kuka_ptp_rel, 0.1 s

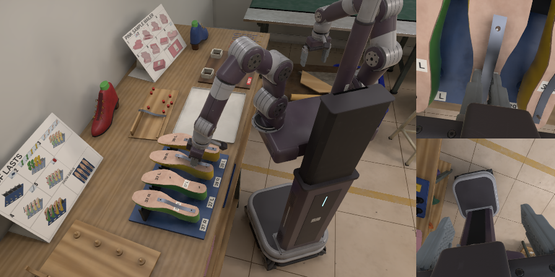R joints -11 -15 28 113 0 54 11, 321 -135 1111, 0 0 -100, 0 -100 0, 94. L joints 107 0 41 111 30 21 -74, 3 514 982, 12 21 -97, 87 -50 0, 13. Torso joints 741. Base. Camera -734 604 1946, 65 -13 -75, -25 -97 -4

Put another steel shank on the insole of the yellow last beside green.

L: PTP_REL {A1 -0.16, A2 0.05, A3 0.42, A4 -0.11, A5 0.47, A6 -0.35, A7 -0.36}
L: GRIP(0.2)
